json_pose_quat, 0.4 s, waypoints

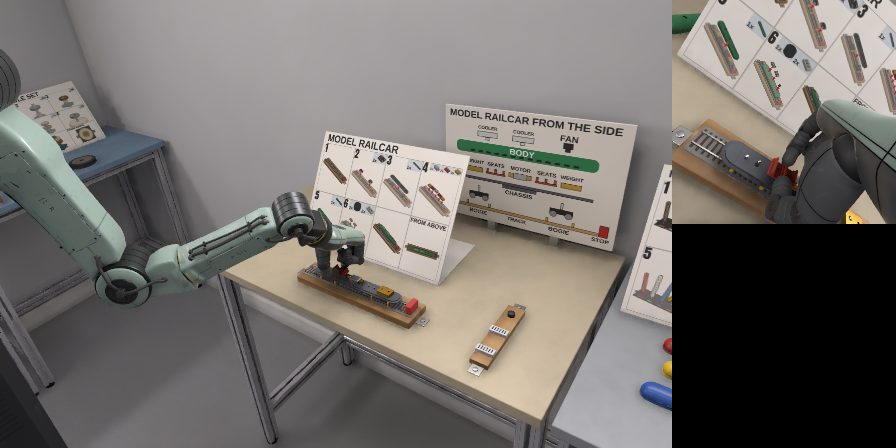R 541 -288 49, 3 0 -100, 100 -3 3, 7, tips 23 37 128, 24 72 131, 8 54 76, -13 51 67. Base. Camera -129 -928 723, 62 60 -51, 63 -76 -12
{"arm": {"position": [0.541, -0.288, 0.049], "rotation": [0.009, 0.717, 0.697, 0.011], "gripper": 0.007, "thumb": [0.023, 0.037, 0.128], "index": [0.024, 0.072, 0.131], "middle": [0.008, 0.054, 0.076], "ring": [-0.013, 0.051, 0.067]}, "base": [0.000, 0.000, 0.000]}

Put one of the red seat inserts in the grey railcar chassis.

{"arm": {"position": [0.541, -0.288, 0.040], "gripper": 0.000, "thumb": [0.023, 0.039, 0.127], "index": [0.025, 0.068, 0.128], "middle": [0.008, 0.055, 0.076], "ring": [-0.013, 0.051, 0.068]}}
